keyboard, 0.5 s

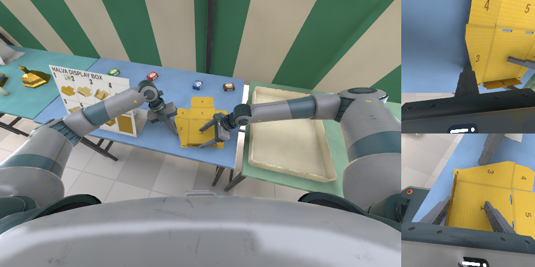R 8 627 342, -63 78 2, 1 -2 100, 90. L -135 617 373, 29 94 -17, 94 -25 23, 0. Base. Head -1 59. Camera 645, 0 86 51, 100 0 0

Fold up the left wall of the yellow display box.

R> x1 L> d25 r8 s2 i11 e3 l9
